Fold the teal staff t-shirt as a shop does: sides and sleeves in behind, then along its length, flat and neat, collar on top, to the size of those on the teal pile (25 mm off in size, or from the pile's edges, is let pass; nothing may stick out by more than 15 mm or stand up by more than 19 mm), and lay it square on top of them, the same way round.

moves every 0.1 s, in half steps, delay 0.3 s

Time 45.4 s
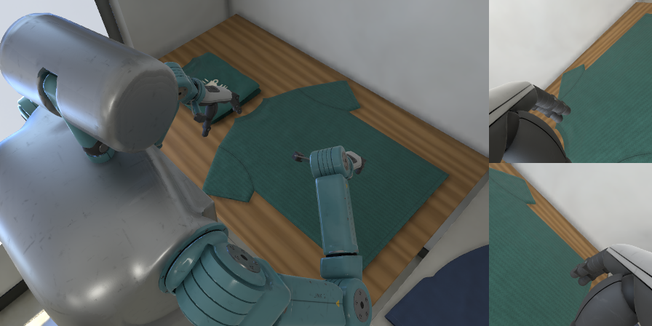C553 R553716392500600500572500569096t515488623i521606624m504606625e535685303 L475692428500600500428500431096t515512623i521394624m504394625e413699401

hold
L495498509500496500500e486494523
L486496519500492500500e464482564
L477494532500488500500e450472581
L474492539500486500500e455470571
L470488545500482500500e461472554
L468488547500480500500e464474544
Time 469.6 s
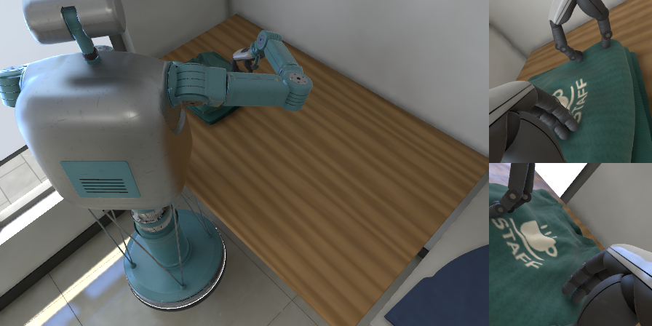C553 R485754544494600504420493559040t515520624i521574625m504575625e526700462 L451754515509600499477501403043t515482624i521424625m504424625e370704509

R500520498 L500522500e499522488
R500520500 L502522500e499522486
R500520500t501499500 L502520498t501500500e499520488
R502514500 L500514500e499514492
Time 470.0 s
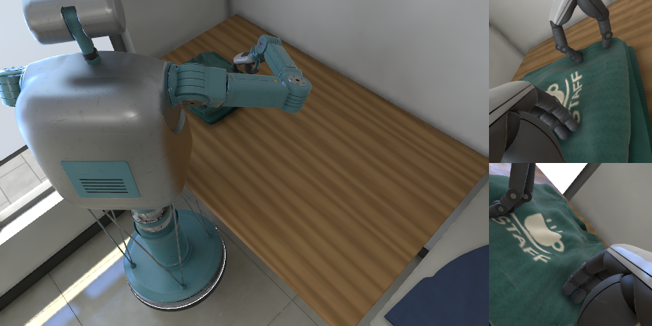C553 R485757544494600504420493560040t515520624i521574625m504574625e525701462 L452757515509600499477501403043t515482624i521424625m504424625e369708507

L500506500
R500504500t500499501
L500502500
Lt500500501
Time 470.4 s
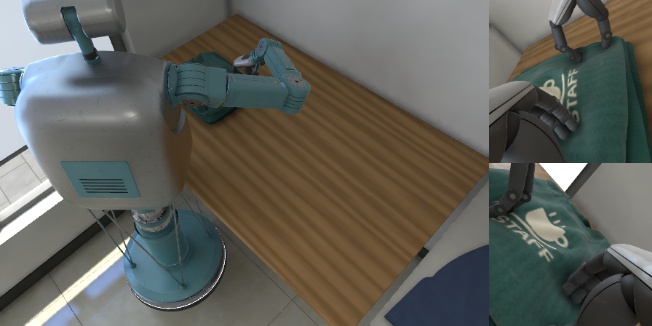C553 R485760544494600504420493560040t515520624i521574625m504574625e524702462 L452760515509600499477501403043t515482624i521424625m504424625e369711505

hold
Rt500499500i500501500
Lm501500501
hold
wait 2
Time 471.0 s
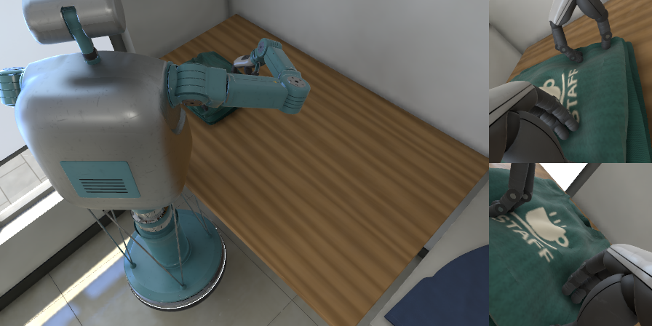C553 R485760544494600504420493560040t515519625i521575625m504574625e524703462 L452760515509600499477501403042t515481624i521424625m504424626e369711505

Lt500500499
Lm499499500
Rm501500500 Lt500501499
Lt500501500i499500501
Rt500498499
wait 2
Rm499500500
Li501500499
Ri500499500
Rt500505500i500496499m500498499 Li501499499
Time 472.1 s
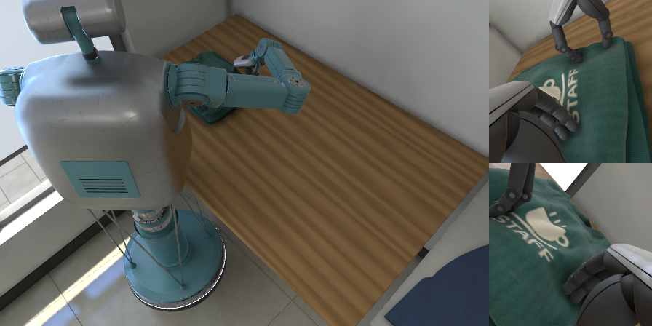C553 R485760544494600504420493560041t515519624i521575625m504574625e524703462 L452760515509600499477501403043t515482624i521425626m504424626e369711505

Rt501510499i500493499m500496499
Rt501512498i500492498m500496499
Rt500508499i500495499
Rt500502500i500498500m500497500
R500500500t500498501m500498500
Rt500497501i500501501
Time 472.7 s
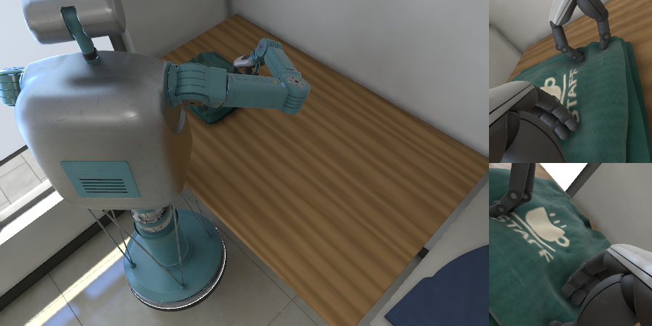C553 R485760544494600504420493560027t516528623i521568624m504571624e524703462 L452760515509600499477501403043t515482624i521424625m504424625e369711505

Rm500499501 Lm500499500
Rt500498501
Li499500501
Rm500499500 Lt500501501
hold
Rm500499500
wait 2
L502502498i501500500
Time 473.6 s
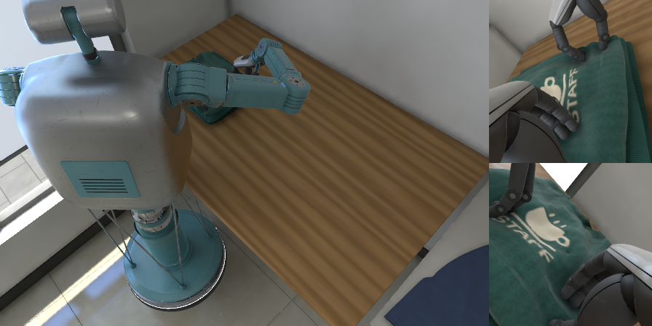C553 R485760544494600504420493560028t515526624i521568625m504568625e524703462 L452760515509600499477501403043t515482625i520424626m504424625e369711505

R502504498 L504504498t500500499m500500499e503512492
L504504496i501500499e505518485
R502504498 L505504493e505518485
R504504498 L507504493e505514485
R504506498 L505506493m500500501e505516485
R504504498 L506504495e505514485
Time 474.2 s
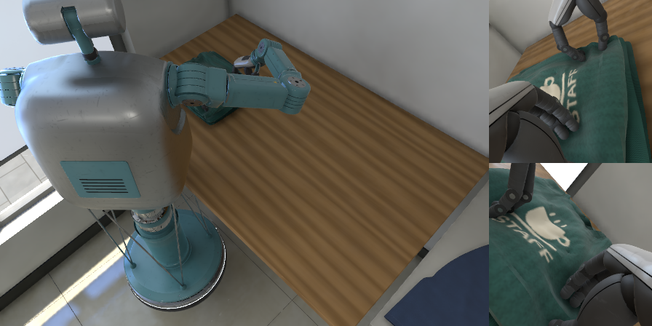C553 R485760544494600504420493560027t515526624i521568625m504568625e525703461 L452760515509600499477501403043t515482624i521425625m504424624e370714503

R502504498 L504504496e505514487
R502504498
L502504498i500501500
hold
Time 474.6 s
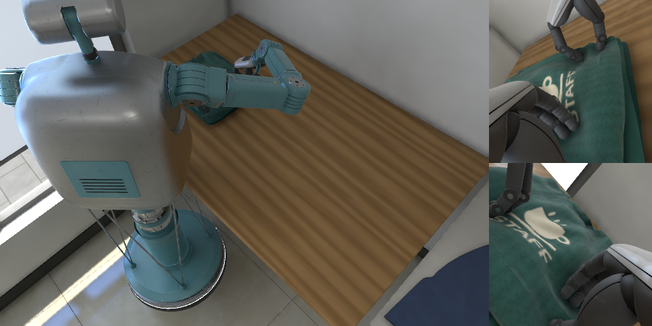C553 R485761543494600504420493560027t515526624i521568625m504568625e525702461 L453761513509600499477501403043t515482624i521424625m504424625e370717500

hold
Lt501501501i499500501
Lm501500501
hold
R500496500 L500496500i500501500
R500484500 L500484500t501502500
R502474500 L500474500
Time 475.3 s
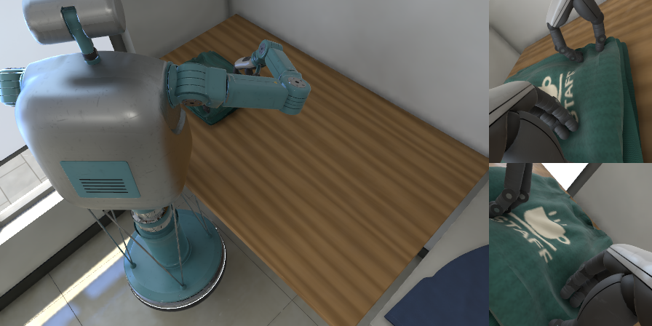C553 R486761543494600504420493560027t515526624i521568625m504568625e525702461 L454761513509600499477501403043t515482625i520424626m505424626e370717500

R502470500 L500470498m500501500
R500468500 L500470500t500500499
R498468500 L500470500m499500499
R500470500t500494500i500506501m500506500 L500470500t500499500
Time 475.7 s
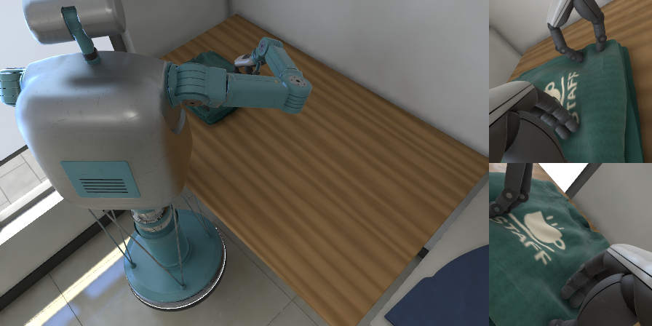C553 R486756543494600504420493560027t515525624i521568625m504568625e526701461 L453756513509600499477501403044t516483625i521425626m505424626e371716501

R500470500 L502470500
R502466502498498498500 L494468501498498498500e499482514
R505458506496498496500i500502500 L484462498491496495500e484476526
R505452510495496494500m500501500 L474458497487494493500e475474533
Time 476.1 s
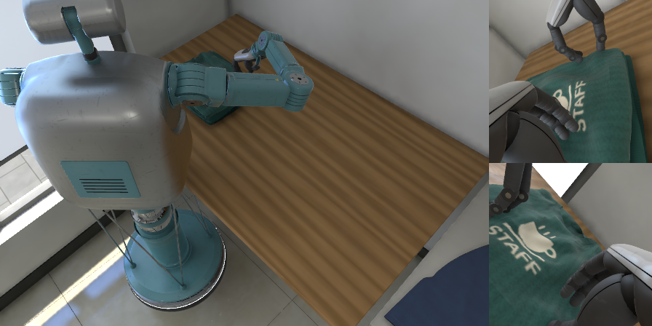C553 R486750543494600504420493560035t515522624i521572626m504572625e527698460 L453750513509600499477501403043t516483624i521425626m504424625e371714502

R505450510493496493500 L470456497485494491500e471474533
R507452509493496493500 L470456497485494491500e469472531
R509450509493496493500 L472456497485494491500e469470529
R507450507493496493500 L471458495485496491500e469470529
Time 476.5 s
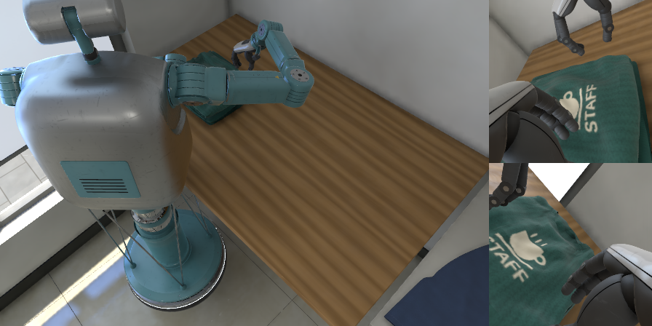C553 R487741544498600501418498558039t515520624i521574626m504574625e527696464 L449742512514599492480495402043t516482625i521425626m504424625e367709507

R507452507493496493500 L471458495485496491500e468470527
R507452509493494493500 L472458497485494491500i500499500e468468525
R507450509493494491500 L472456497485494491500e468466523
R505450510493496491500 L471458495487494491500e466466523
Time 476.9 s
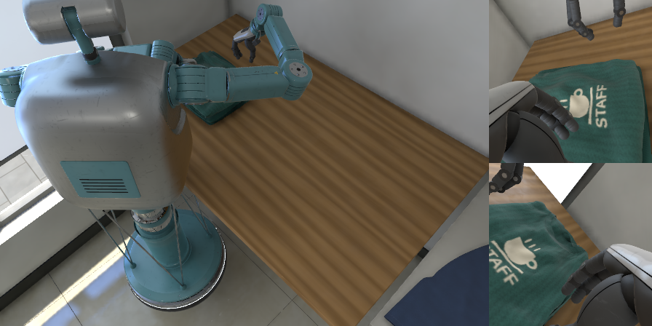C553 R489729546504600496417506555040t515520624i521574626m504574625e525694469 L443732511522596481484485403043t516482625i521425626m504424625e361703513

R507450509493496493500 L469458495487494491500e466464521
R507452509493496493500 L471458495485496491500e464464520
R507452507495496492500 L472456497485496491500e464464518
R507452507495496492500 L471458495485494491500e461462516
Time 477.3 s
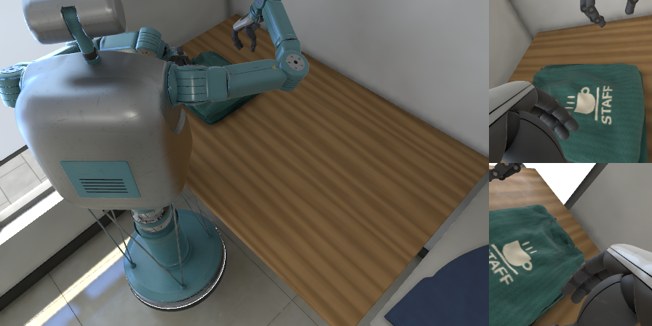C553 R490719548510599491415513551040t515520624i521574626m504574625e523691476 L437723509529592473487476404043t516482625i521424626m504424625e354696518

R507450509493496493500 L469458495485494491500e461460514
R505460508493496495500 L478466496487496493500e469468511
R502480504 L488484499
L498496500
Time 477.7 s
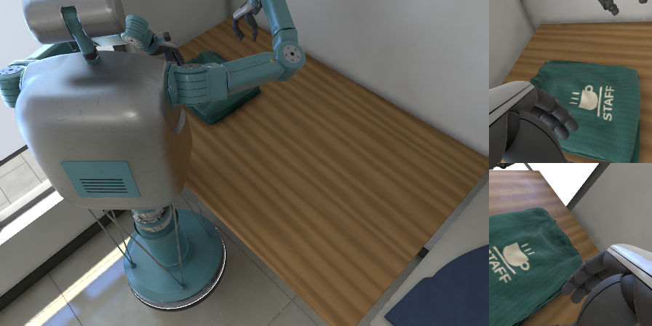C553 R492709549515598487415520548040t515520624i521574626m504574625e520687483 L431714508536587465488467406043t516482625i521424626m504424625e345688522

hold
hold
L491500513500502502500t500502500i500498500m500497500
L482500526502506504500t500508500i500492500m500492500
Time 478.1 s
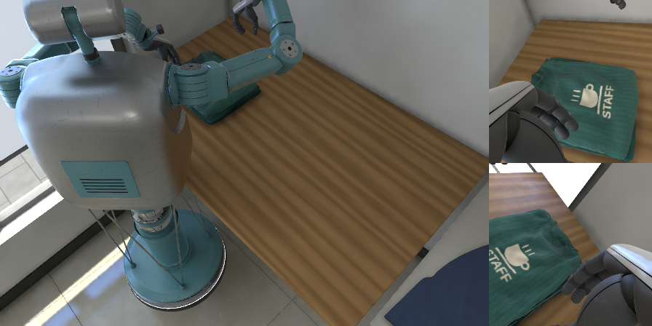C553 R492707549516598486414521548040t515520624i521574626m504574625e519686485 L431712508537586464488466407043t516482625i521424626m504424625e343686522

L475500537504508504500t500513500i500487500m500487500
L472500543505508506500
L468500547505510506500
L465500552505510506500
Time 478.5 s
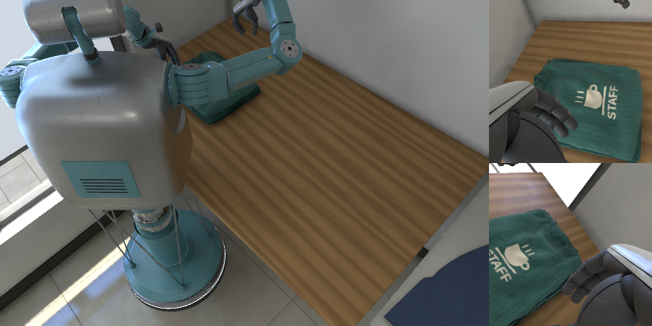C553 R492707550516598487415521548040t515520624i521574626m504574625e519686485 L427712512534587464486467407057t515489625i521417626m504417625e340685523

L461500556505512508500
L460500560505512508500
L460500562505512508500
L458500562505512508500
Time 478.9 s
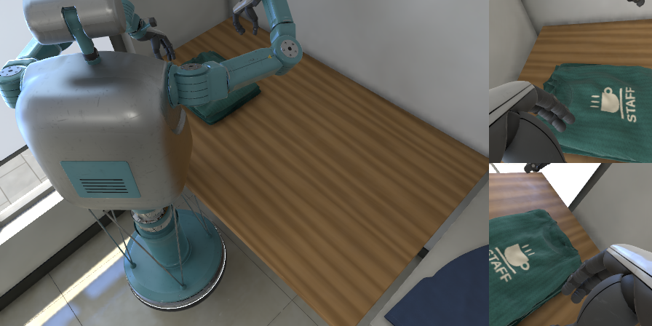C553 R492707550516598487415520548040t515520624i521574626m504574625e519686485 L420713523527589465480469407070t516495625i521411626m504411625e332684523

L456498565505512508500
L456498565507514507500
L458500562507514507500
L460500560505512508500
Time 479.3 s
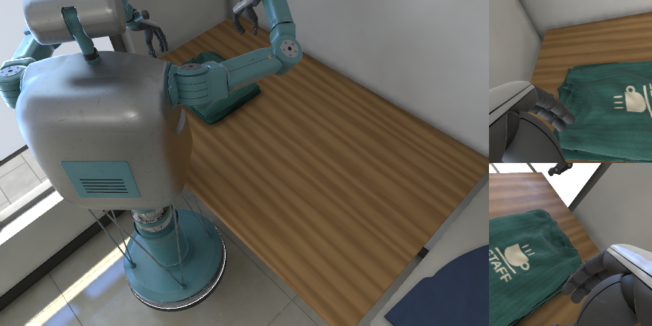C553 R492707550516598487415520548040t515520624i521574626m504574625e519686485 L411713536519592465474471408070t516496625i521411626m504411625e325683522

L461500556505512508500e484484498
L463500554505510508500
L467500549505510506500
L470500545505508506500
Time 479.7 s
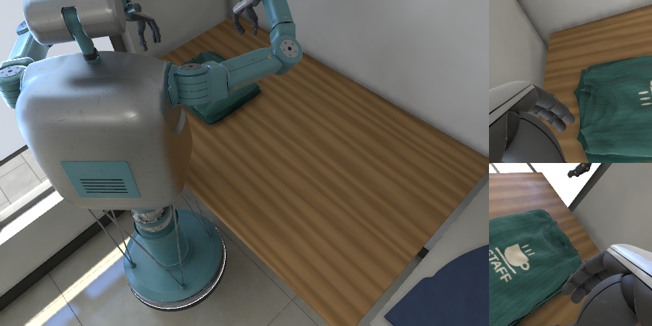C553 R492707550516598487415520548040t515520624i521574626m504574625e519686485 L402712548511594467467473410070t516496625i521411626m504411625e321681521

L474500539505508506500
L479500530504506504500
L488500517502504502500
L495500507
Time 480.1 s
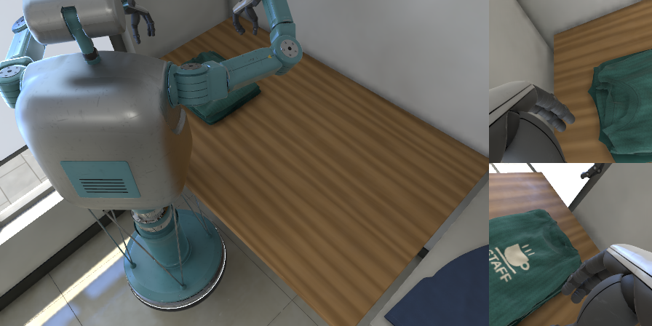C553 R492707550516598487415521548040t515520624i521574626m504574625e519686485 L395712558505595469462474411070t516496625i521411626m504411625e319679521

hold
hold
hold
hold
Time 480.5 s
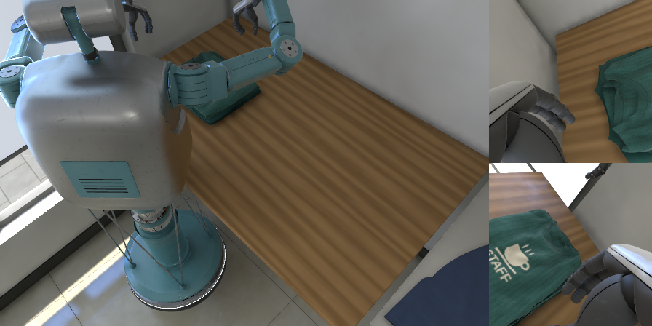C553 R492707550516598487415521548040t515520624i521574626m504574625e519686485 L394713560504595470460474412070t516496625i521411626m504411625e319679521

L502500500
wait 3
R492506505t500505500i500493500m500494500 L506504495502496500500t500495500i500504500m500506500
R485512511502502500500t500511500i500488500m500488500 L511510491502494500500t500489500i500509500m500511500
R479518516502504502500t500504499i500497499m500498499 L513516489502492502500t500489500i500510500m500512500
R476518518502504502500t501515497i500491497m500495498 L515516489504492502500t500490500i500510500m500512500
R474522519502504502500t500501500i500497500m500496500 L517518488504490502500t500490500i500511500m500512500
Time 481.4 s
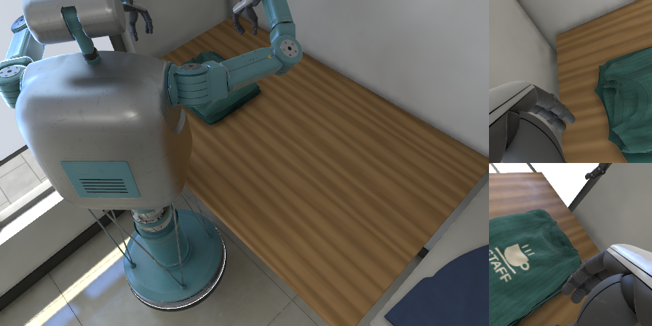C553 R491708550516598487415520548035t515522624i521571626m504572626e519686486 L395713560504596471462475411065t516494625i521413626m504414625e319679521

R472524521504504502500i500498501m500496501 L519520486504490502500t499491500i500512500m500512500
R472526523504504502500t499498502i500500501m500497501 L519524486504488502500t499490500i500514500m500511500
R470526523504504504500t500506499i500496499m500498499 L521524486506488501500t500490500i500507500m500505500
R466530523502504504500t502519494i499487496m500494497 L521526486506486501500t500496500i500506500m500503500
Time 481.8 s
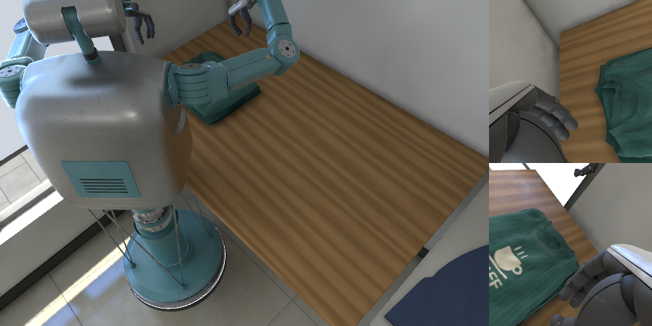C553 R486712554514598488416519551017t516531623i521562625m504564625e516689488 L398717557505596474468477408038t516481625i521426626m504429625e321681521

R466532523502506504500t500502500i500499500m500499500 L521528486506486501500t500495499
R464534526504506504500t500507498i500496499m500497499 L521530486506486501500t500494498i500506498m500503499
R466536525504506504500t499490503i500507502m500503501 L521530486506486501500t500498500i500501499m500501500
R464536526504506504500m500502501e485514510 L519532488506486501500t500499500
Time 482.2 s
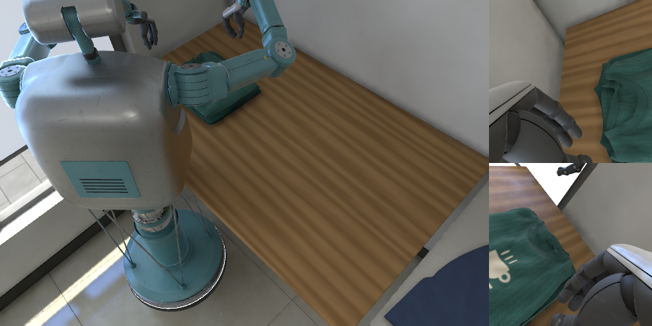C553 R480718559512599490417516553003t516540621i521556623m504560624e513692490 L402722555506597478477480405020t515472625i521436626m504437625e324684522

R464536526504506504500e485512510 L519534490506484501500
R464538526504506504500 L519534490506484501500
R464540524504506504500 L519534490506484503500
R466540523504506502500 L515534492506484503500e524510500
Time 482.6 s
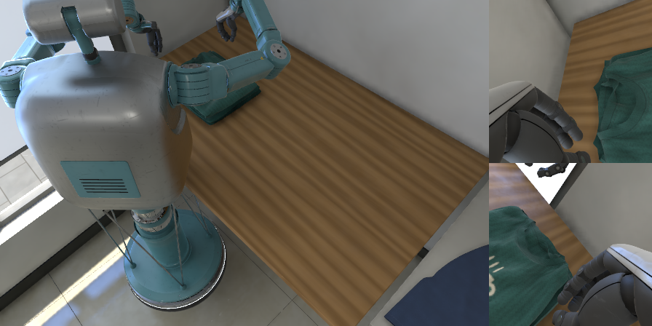C553 R472725564509599492419512558013t515533624i521561625m504562625e510695493 L406728552507598483487484402015t515469624i521439625m504438625e328687522

R466538523504506502500 L515534492506486501500
R466536521504506504500 L514532495506484501500
R468536521504506504500 L514532495504484502500
R472536521504504504500 L512532497504484502500
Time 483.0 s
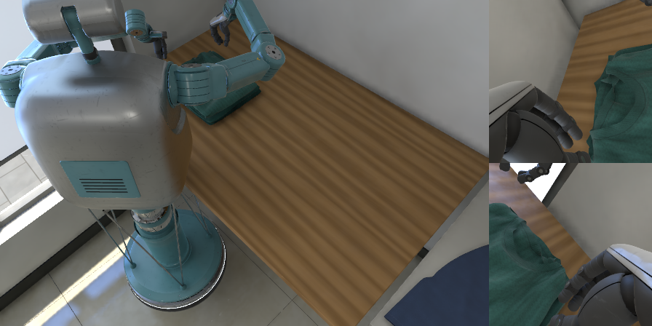C553 R465734569507600494421509561016t515531624i521562625m504562625e505699495 L410735551507599488499488401015t515468624i521438625m504438625e334690521

R474536519502504504500 L512532499504484502500
R475534516502506502500 L510532497504484502500
R475532514504506502500 L510528497504486502500
R477530514504504504500 L508526499504488502500
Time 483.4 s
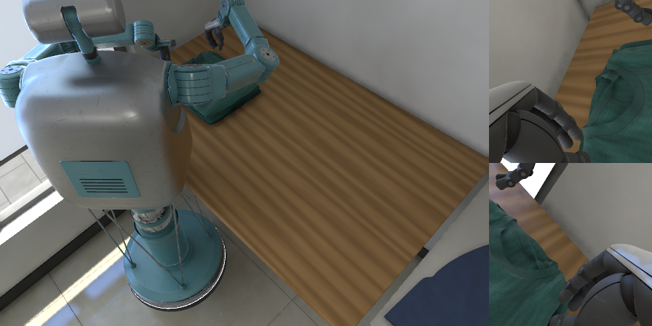C553 R458741574504600496424506564016t515531624i521562625m504562625e501703497 L413742550507599492510492401015t515468624i521438625m504438625e339694520

R481528512502504504500 L506524501504488502500
R485524511 L506522499504488502500
R485520510502502502500 L506520499504490502500
R490518505 L504518500
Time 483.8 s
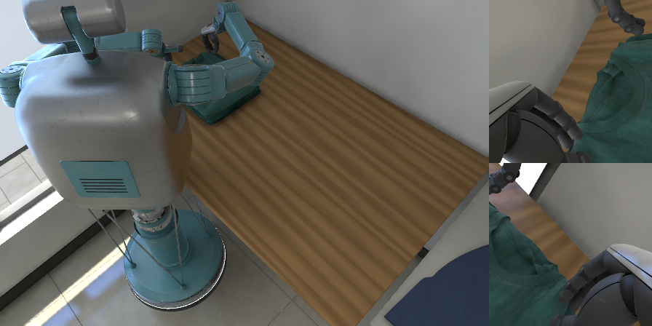C553 R453748577502600498426503567016t515531624i521562625m504562625e497706498 L414748550507600496520495402015t515468624i521438625m504438625e344697519

R496518500 L500516500
R500520500 L500518500
R500522500 L500522500502500500500
R500524500 L500524500e502506500
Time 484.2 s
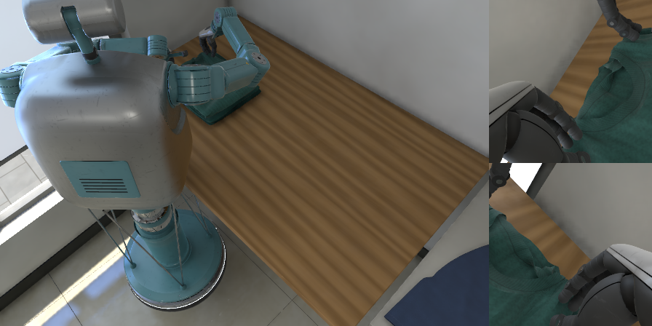C553 R451752579501600499427502568016t515531624i521562625m504562625e495708498 L415752550506600498526497403015t515468624i521438625m504438625e346700518

R500524500502500502500 L500524500502500502500
R502524500 L500524500502500502500
R502522500 L500524498502500500500
R500520500 L500520498502500500500
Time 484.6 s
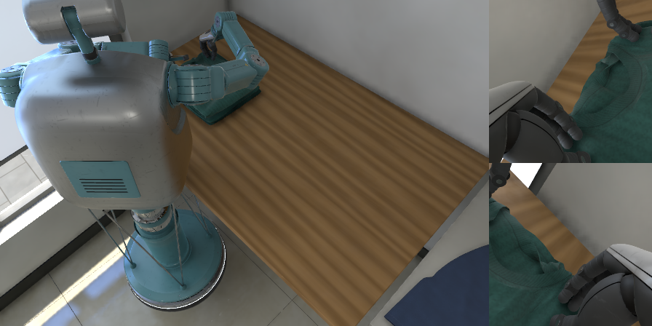C553 R451757579501600499427501568016t515531624i521562625m504562625e494710498 L415757550506600499526498403015t515468624i521438625m504438625e346701518

R500518500 L500516500
L500510500
Ri501501500
Lt500501501
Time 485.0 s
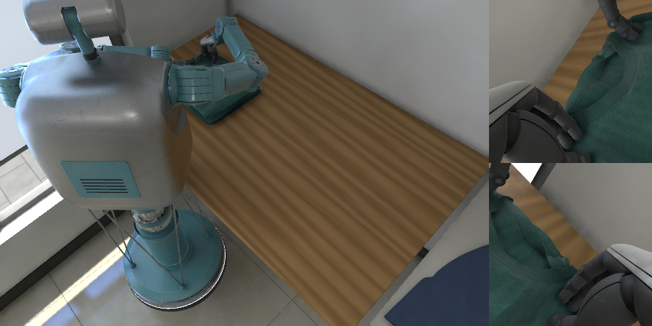C553 R451761579500600500427500568016t515531624i521562625m504562625e494712497 L415761550505600501526500403015t515468624i521438625m504438625e347703517

Li501499501
Rt499500501i500501501 Lm500499500
hold
R498504502 L500502502t500501500
R496504504 L498502502
R495504507 L496502504i500499500
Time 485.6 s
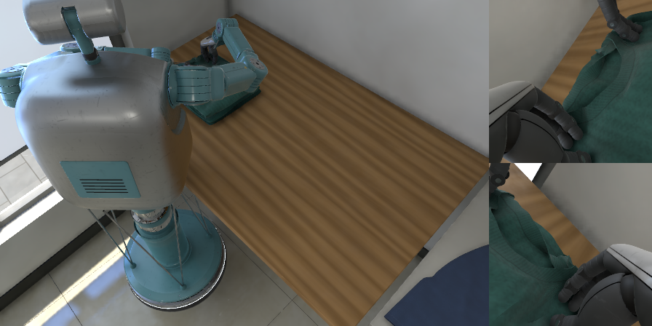C553 R451761579500600500427500568016t515531625i521562626m504562625e494712497 L415762550505600501526500403016t515468625i521438626m504438625e347703517

R495504507 L494502505
R493504509 L494502505
R491504511t500500499 L492502505t500501500
R491504511i500502500 L493502507
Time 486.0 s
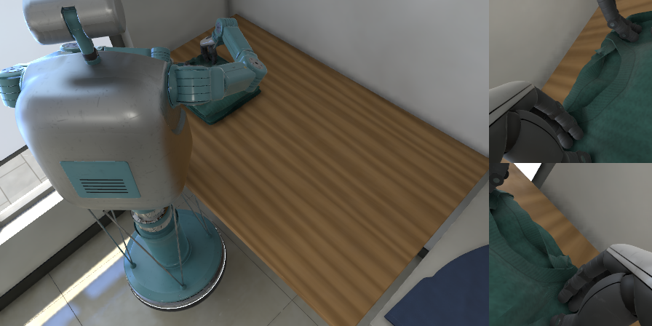C553 R450762579500600500427500568016t515531625i521562626m504562625e492712498 L415762550505600501526499403016t515469625i522438626m504438625e346703517

R489504511 L493502507i499499500m501499501
R489504513i500503500 L493502507
R491504513m500502501 L493502507
R491502511t500502500i500504501 L493502507
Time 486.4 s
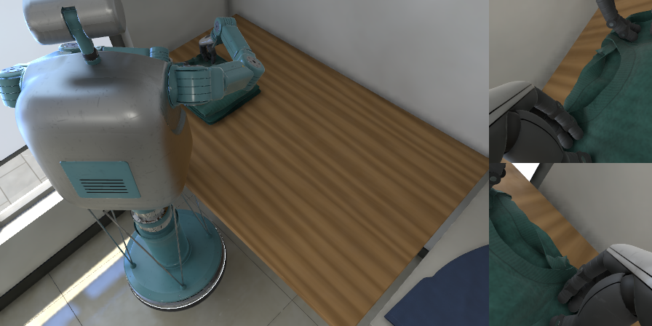C553 R449762581500600500427500568016t515530624i521561625m504561625e490711500 L413762551505600501526499403017t515470625i521438625m504438625e345703517

R491502511 L492502505
R491504511i500504501m500503501 L494502505t499499500m499499501
R493504509 L496504504
Rt500503499 Li501499500m499499500
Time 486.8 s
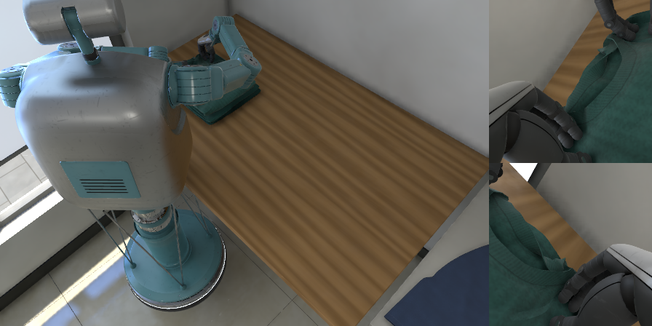C553 R447762583500600500427500568017t515530625i521562625m504561625e488711501 L412762552505600501526499403017t515470625i521438625m505438626e344703517

L498502502
hold
Ri500501501 Lt499499499
Lt499498499
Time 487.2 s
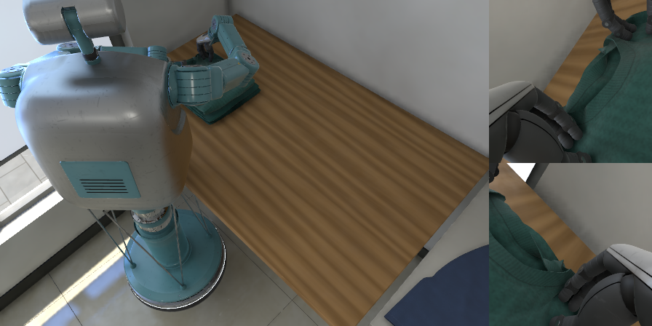C553 R446762584500600500427500568017t515531624i521564625m504562625e486710502 L412762552505600501526499403017t515470625i521438625m504438625e343703517

Rt500502500i500500501m500503501
R498504502
Lt500499500
Ri501500500
Ri501500499
Rm500501501
Li499500500
Ri500501500
Lt500501500
Ri499501500
hold
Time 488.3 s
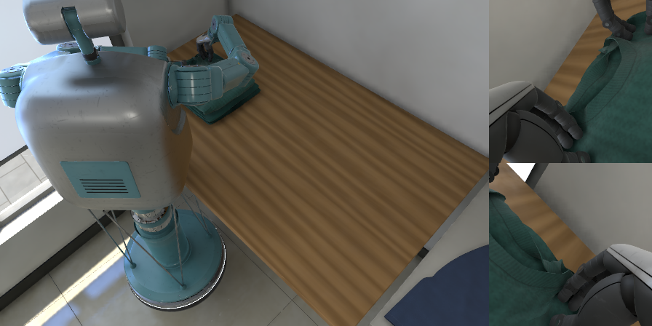C553 R446762584500600500427500568016t515531624i521562625m504563626e486710502 L412762552505600501526499403016t515469624i521438625m504438625e343703517

hold
Li501499501
Rt499502500i500501501 Lt501500501
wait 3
Rt500502499m500501500
hold
Li500499500m501499500
Ri501500500 Lt500500499
hold
Lt499500499
Li500499500
Lt499500500m499500500
Ri499500500
